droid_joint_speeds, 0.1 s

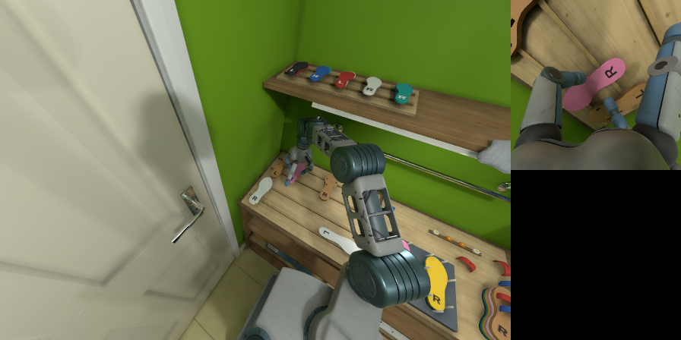R joints 3 -47 53 61 1 66 -49, 593 340 824, 0 -1 -100, -4 100 -1, 52, tips 0 -35 157, 124 0 138, 0 35 157, -124 0 138. Torso joints 528. Base. Camera 4 205 1496, 53 35 -77, 55 -83 0

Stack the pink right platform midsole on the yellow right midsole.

[-0.05, 0.07, 0.19, -0.06, 0.00, -0.13, -0.01, 0.68, 0.000, 0.000, 0.000, 0.000, 0.000, 0.000, 0.000, 0.000, 0.000, 0.000, 0.000, 0.000, -0.001, 0.000, 0.000, 0.00]
